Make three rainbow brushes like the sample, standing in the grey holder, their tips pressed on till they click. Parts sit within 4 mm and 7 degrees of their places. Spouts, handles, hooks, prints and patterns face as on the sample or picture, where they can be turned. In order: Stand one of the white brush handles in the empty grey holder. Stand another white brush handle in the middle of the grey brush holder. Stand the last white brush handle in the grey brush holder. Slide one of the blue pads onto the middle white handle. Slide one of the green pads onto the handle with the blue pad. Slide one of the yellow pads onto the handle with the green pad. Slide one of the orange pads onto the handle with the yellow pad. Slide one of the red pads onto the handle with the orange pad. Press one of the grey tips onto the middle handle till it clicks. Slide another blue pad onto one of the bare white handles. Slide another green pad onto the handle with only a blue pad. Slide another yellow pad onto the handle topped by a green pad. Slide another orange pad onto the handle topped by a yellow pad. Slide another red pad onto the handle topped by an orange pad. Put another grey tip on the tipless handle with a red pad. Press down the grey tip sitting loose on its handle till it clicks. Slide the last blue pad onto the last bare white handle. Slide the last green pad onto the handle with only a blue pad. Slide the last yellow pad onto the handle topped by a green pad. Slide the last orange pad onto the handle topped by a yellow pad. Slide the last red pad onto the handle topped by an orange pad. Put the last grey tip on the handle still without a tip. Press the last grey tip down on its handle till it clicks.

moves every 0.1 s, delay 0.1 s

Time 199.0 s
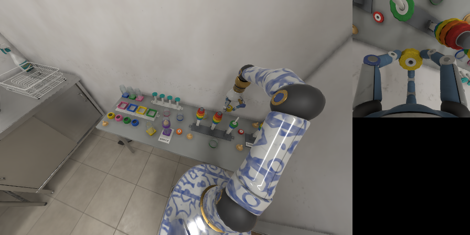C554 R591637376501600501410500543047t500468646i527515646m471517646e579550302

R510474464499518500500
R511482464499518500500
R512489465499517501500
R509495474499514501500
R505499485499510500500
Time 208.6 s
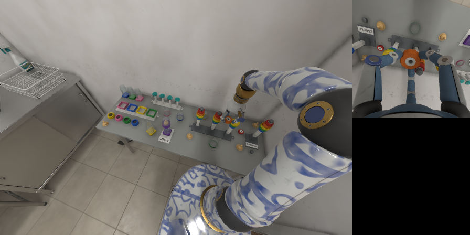C554 R580627347500600500419500558041t500470646i523513646m475514646e566531275

R539501517500508499500
R527504512500506500500
R514503506
hold
R500500500501500499500
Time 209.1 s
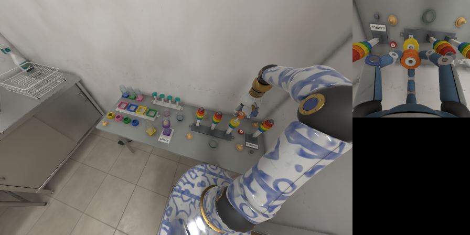C554 R597627354499600499427500568041t500470646i523513646m475514646e575536283

hold
hold
R498503499
R497507498
R498511499
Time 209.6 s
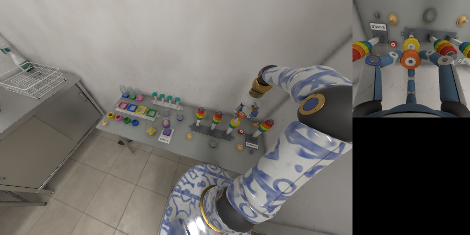C554 R597628355500600500427500568041t500470646i523513646m475514646e574536283

R500514500
R500520500
R499524499
R500521499
R500517500t500506498i492495497m507496498
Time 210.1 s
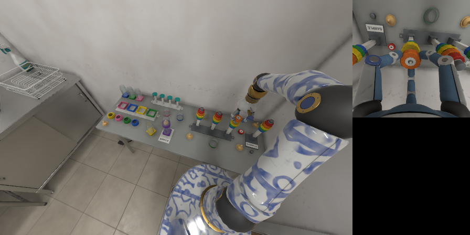C554 R597636354500600500427500568041t500470646i523513646m475514646e576538285

R500509500t500502499i497498499m503498499
Rt500499500i501500500m499500500
Rt500499500i501501500m499501500
R500500500t500498500i502501500m499501500
Rt500498500i502501500m498501500
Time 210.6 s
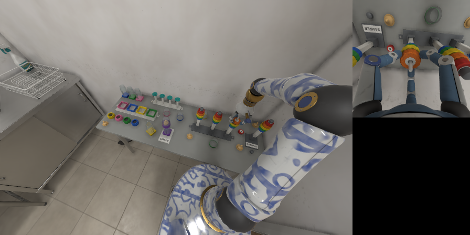C554 R597642354500600500427500568044t500469646i525514647m473515646e577539287

Rt500496500i503502500m497502500
Rt500498500i505503500
Rt500498500
Rm498501500
hold
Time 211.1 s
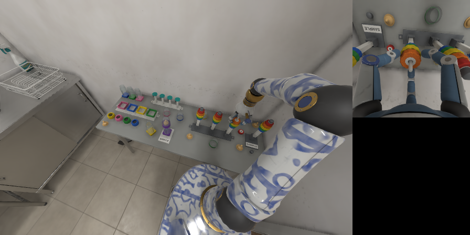C554 R597642354500600500427500568052t500465646i529517647m471517646e577539287

hold
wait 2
R500487500
R500475501500501500500t500502500i498499500m502499500
R503472503500505500500t500503499i495497499m504498499
R507476507499510500500t500502500i499499500m502499500
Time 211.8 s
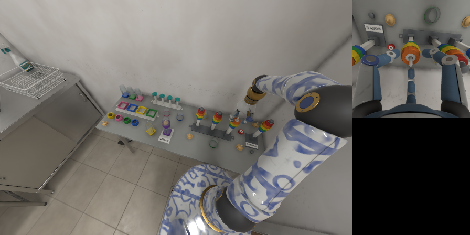C554 R597636354500600500427500568054t500465647i530517647m469518647e576538285

R516484514499514500500t500503499i496498499m504498499
R524493518500516500500t500500501i501501500m499500500
R532508515500516500500
R537521508500516500500m498501501
R538529503501516499500
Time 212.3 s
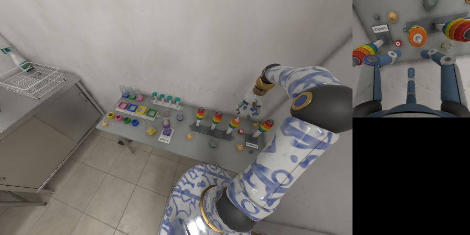C554 R607630361500600499446500584049t500467647i528516646m472516646e579542290

R537533500501515499500
R530535499500513499500
R523536499500511499500
R514541500501508499500
R509546499501506500500
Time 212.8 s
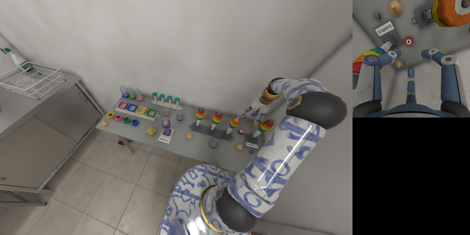C554 R625648362500600499470501596051t500467647i528517646m471517647e589553298

R505549499500504500500e514522511
R503547499500503499500
R501539500501502499500
R499528500501502500500
R500515499
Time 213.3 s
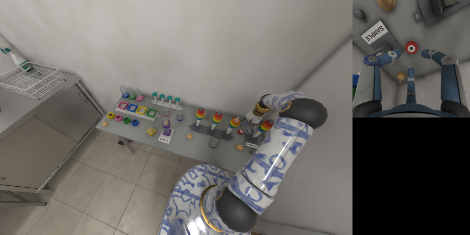C554 R628673362500600500478500598051t500467647i528517646m471517647e595564304

hold
hold
hold
R500513500
R500525500t500504500i499499501m503499500
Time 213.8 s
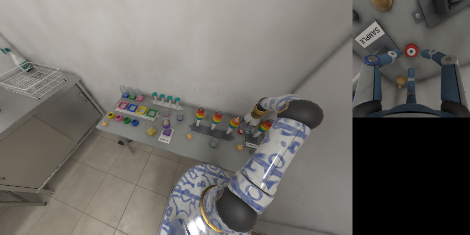C554 R628677362500600500479500598051t500467647i528517646m471517647e596566305

R500526500500500499500t500506500i497498501m505497500
R500520500t500506500i496498500
R499511499t500506500i495497500m505497500
R500504500t500506500i495497500m505497500
Rt500506500i495497500m505497500
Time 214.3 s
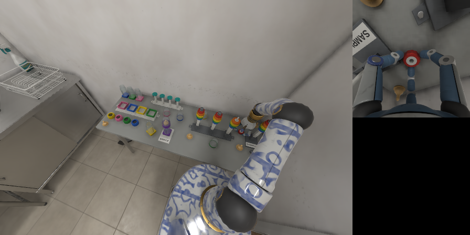C554 R628688361501600500479500598040t500473647i525515647m475514647e598573308

Rt500503500i498499500m505497500
Rt500504498i495497498m505497498
Rt500507497i491495496m508495496
Rt500510495i487493494m512493494
Rt500509496i488493495
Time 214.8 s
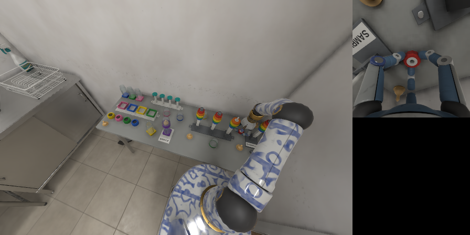C554 R628688361501600500479500598033t500477647i523513647m478513647e598573308

R500497500
R500485500
R500471500500499500500
R499458500
R499451500500498501500
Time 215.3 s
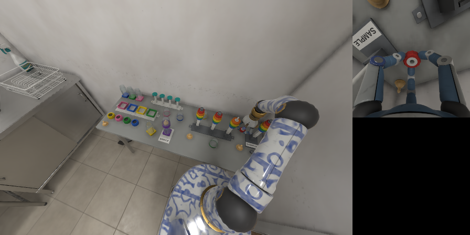C554 R628682362501600500479500598033t500477646i522513647m479512647e597569306

R498447499
R497446499499498500500
R494447499499496500500
R491451499500494500500
R484459497500492501500
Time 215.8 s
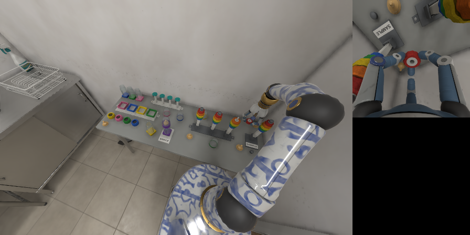C554 R626651361501600500473500596033t500477646i522513647m479512647e591554298

R476465496499488501500
R469466496499485500500
R465464495500483500500
R461468491500482501500
R459476488499483501500
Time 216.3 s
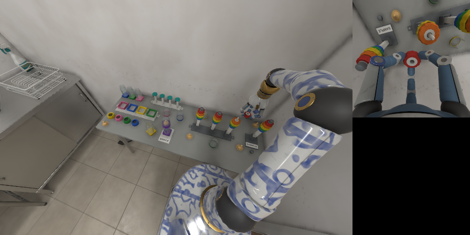C554 R612633359501600501452500588033t500477646i522513647m479512647e581542289

R467488489499486501500
R479498492500489501500
R491502496500494501500
hold
hold
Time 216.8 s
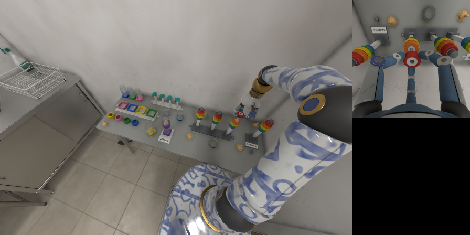C554 R597627354500600500433500574033t500477646i522513647m479512647e574536282

hold
R500504500
R501509500
R501514499
R500517500
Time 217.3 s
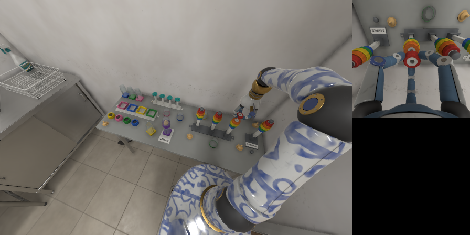C554 R598630354500600500433500574033t500477646i522513647m479512647e575536283

R500518500
R500517500t500506498i491495497m508495497
R500510500t500502499i497498499m503498499
Rt500499500i501500500m499500500
Rt500499500i501501500m499501500
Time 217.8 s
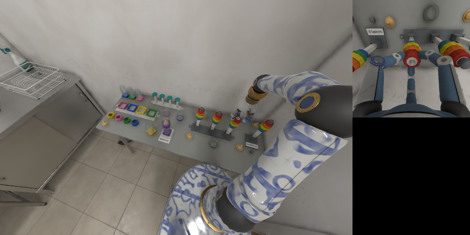C554 R598637354500600500433500574034t500476647i523513647m478513647e576538285

Rt500498500i501501500m498501500
Rt500498500i502501500m498501500
Rt500494500i505503500m496503500
Ri504502500
Rt500496500i502501500m497502500
hold
Rt500499500
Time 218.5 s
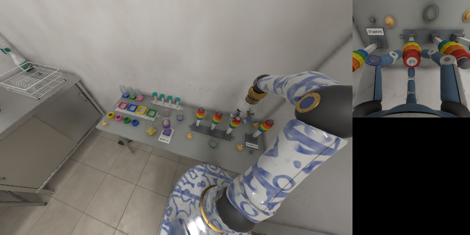C554 R598637354500600500433500574047t500469647i528516647m473516647e576538285

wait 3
R501488499500498500500t500506500i495497500m505497500
R503478498500496500500
R508483493500493500500i495497500m505497500
R514496488500491500500t500504499i495497498m505497498
R520515482500490500500t500501500i498499500m502499500
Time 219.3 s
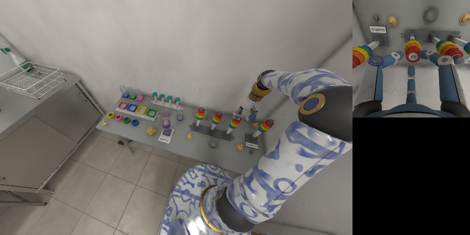C554 R599631353500600500429500570037t500474647i523513647m477514647e576536283

R524529478500489500500
R526536477500489500500
R527538477500489500500
R527538476500489500500
R527538475500488499500
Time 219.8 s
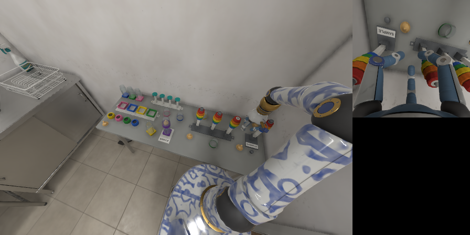C554 R612646342499600500416499554034t500475647i522512647m479513647e583539281

R527538476500488499500
R527538477500488500500
R527538477500488500500
R525537477500489499500
R520530482500490499500
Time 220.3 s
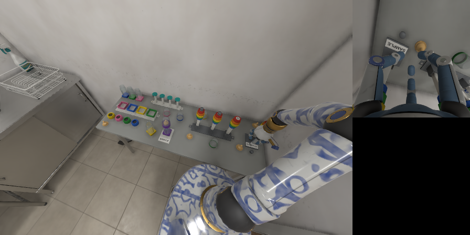C554 R627667329499600500406499533034t500475647i522512647m479513647e597547280

R514521487500492499500
R507510493500495499500
hold
R500500500500500500500
hold
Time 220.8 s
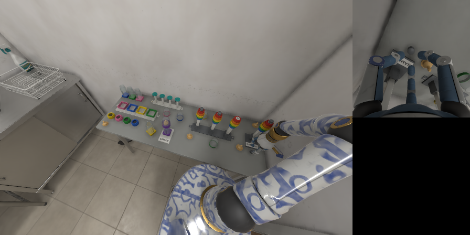C554 R634677323500600500402500521034t500475647i522512647m479513647e604553280

R500502500
R500513501
R500524502501501500500t500503500i497498500m503498500
R501526502t500505500i495497500m505497500
R500522500t500505500i495497500
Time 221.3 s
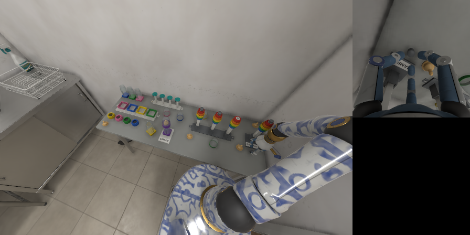C554 R634683323500600500403500522033t500476647i521512647m479512647e607556282

R500513499500500500500t500505500i495497500m505497500
Rt500505500i495497500m505497500
R500500500t500505500i495497500m505497500
Rt500501499i498499499m502498499
Rt500513494i483490490m516490490
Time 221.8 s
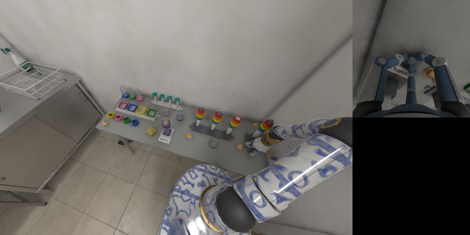C554 R634689323500600500403500523019t500482647i515509648m485509648e609560284

Rt500524486i470483477m530483477
Rt500532479i463479466m537479466
Rt500531479i464479467m536479468
R500497500i465479468
R499485500500502500500t500530480
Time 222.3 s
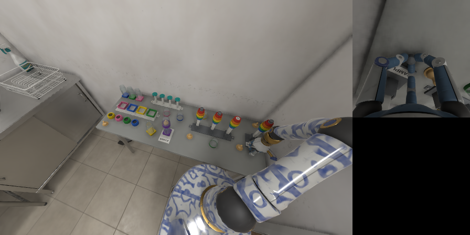C554 R634689323500600500403500523014t500484646i513508646m487508646e609560284

R498471501500505500500i465478468m535479469
R494459505500509500500
R488453509500512500500
R481453514499513500500
R476455518499512500500
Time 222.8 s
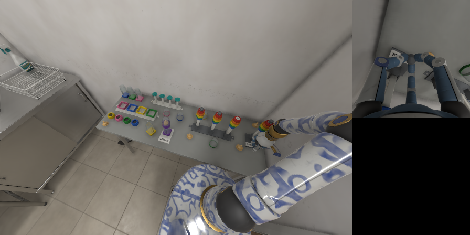C554 R631672325500600501406500535014t500484646i513508646m487508646e600550280

R476456520500510501500
R476456521500508501500
R477456522500507501500
R476457523499506500500
R475459524499507500500
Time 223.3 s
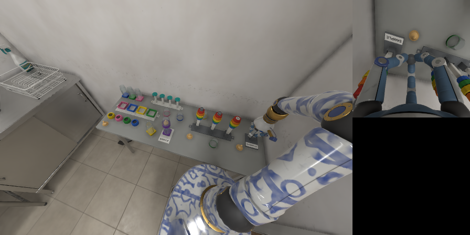C554 R618648336500600501414500551014t500484646i513508646m487508646e585539278

R473462525500508501500
R471467527500509501500
R470474527500509500500
R474485523500508500500i466477468
R481495517500506500500
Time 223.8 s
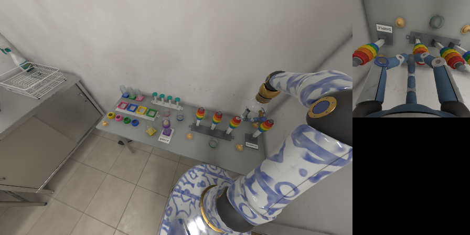C554 R603628350501600500423500564014t500484646i513508646m487508646e576535280

R490500509
hold
R500500500500500501500
hold
Rm534479470
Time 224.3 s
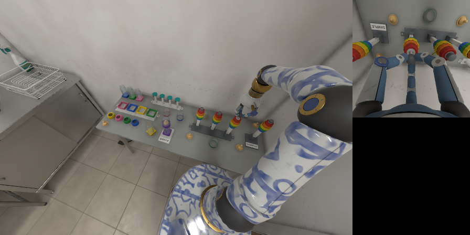C554 R597627355500600500427500568014t500484646i513508646m488508646e574536283

hold
R501503499
R501507499
R501509500
R500510500
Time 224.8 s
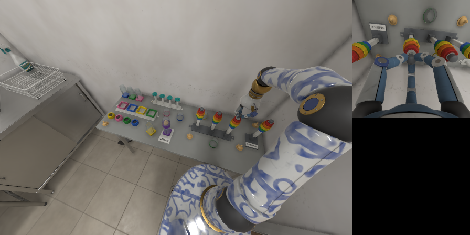C554 R598629354500600500427500568014t500484646i513508646m488508646e575536283

R500512500
R500511500t500524486i472482478m527483480
Rt500508496i489493494m510493495
R500502500t500499500i500500501m500500501
Rt500499500i501500500m499501500
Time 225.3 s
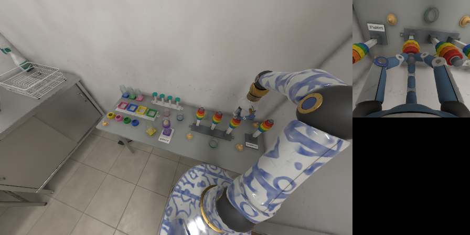C554 R598633355500600500427500568016t500483646i514508646m487508646e576537285

Rt500499500i501501500m499501500
R500500500t500499499i501501499m498501499
R500497500t500498499i502501499
R500488500m498501499
R500479499t500501501i498499500m501498501
R500482499t500503501i497498501m502498501
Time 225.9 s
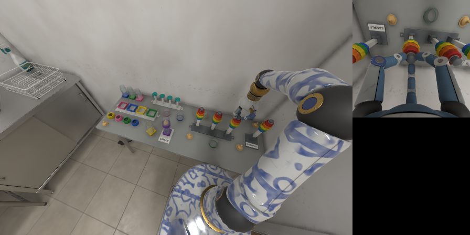C554 R598631354500600500427500568022t500480646i517510646m484510646e575537284

R500490500
Rt500505500i496498500m504497500
Rt500505500i495497500m505497500
Rt500505500i495497500
Rt500505500i495497500m505497500
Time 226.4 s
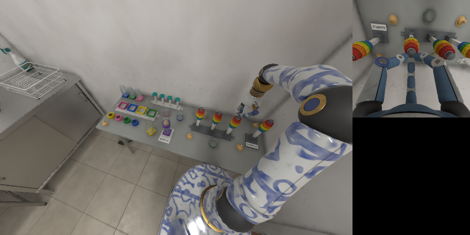C554 R597626354500600500427500568013t500485647i512507647m488507647e574536282

Rt500505500i495497500m505497500
Rt500505500i495497500m505497500
Rt500505500i495497499m505497499
R500504500t500505500i496498499m504498499
R500509500501500499500t500505498i492496496m508496496
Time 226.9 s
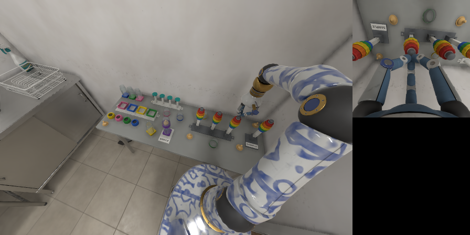C554 R597626354500600500427500568000t500491647i507504648m493504648e574536282

R500511500
R500510500t500505497
R500510500i493496496m508496496
R500514500t500507496i490495495m511495494
R500516500t500508496
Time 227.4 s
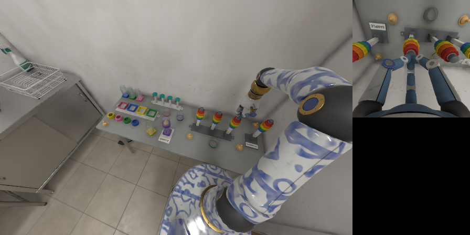C554 R598630355501600501427500568000t500492647i505502646m493503648e575536283

R501520500
hold
R501501502500500500500
hold
hold
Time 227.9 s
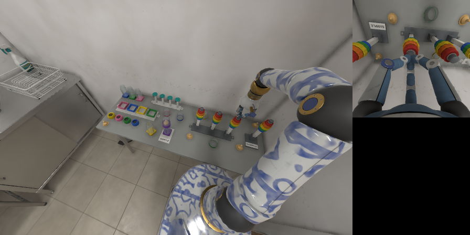C554 R598630355501600502427500568000t500492647i505502646m493502647e575536284

Rt500509496i490495495m512494494
Ri488494493m513493492
Rt500510495i487493493m514493492
R500501500t500511494i486493492m515492491
R500500500i486493491m515492490
R500500500t500509495i488494493m512493492
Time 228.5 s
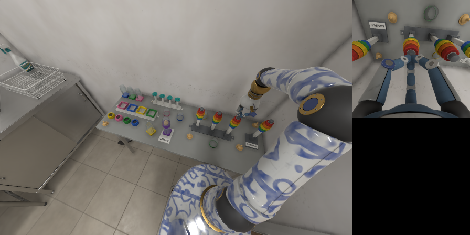C554 R597629355501600502427500568000t500492647i505503647m494503648e574536283

R500499500t500504497i494498496m507496495
R500490500t500498498i500501498m500500497
R500481499t500485500i513509500m487507500
R497476492t500477500i522514500m478513500
R493476484t500477500i522513500m479513500
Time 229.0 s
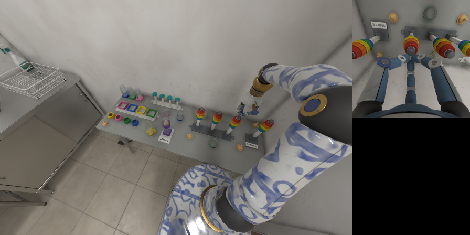C554 R597624355501600502427500568011t500484646i511507646m488506646e573535281

R489480475t500487500i515508500
R486487470
R487492472i502501500
R491495479
R495497488t500501500m501500500
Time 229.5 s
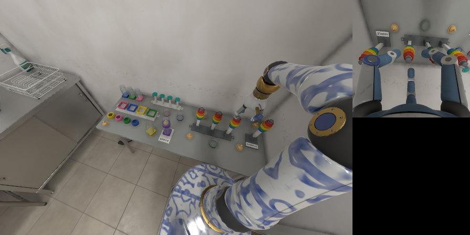C554 R592616342502600503427500568051t500466647i529517647m471516646e564529269

hold
hold
hold
hold
hold
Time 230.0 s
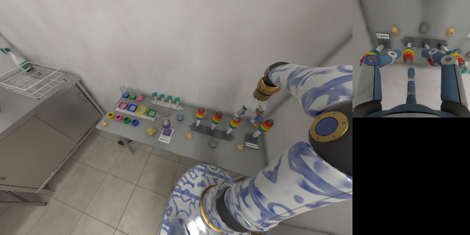C554 R590615339501600502427500568050t500467647i529517646m472516646e562528266

hold
hold
hold
hold
hold
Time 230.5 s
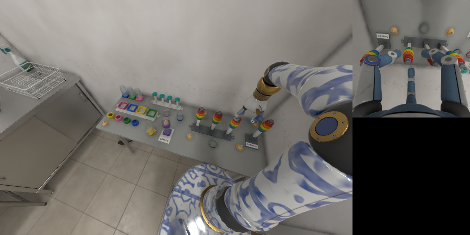C554 R590615339501600502427500568050t500467647i529517646m472516646e562528266

hold
hold
hold
hold
hold
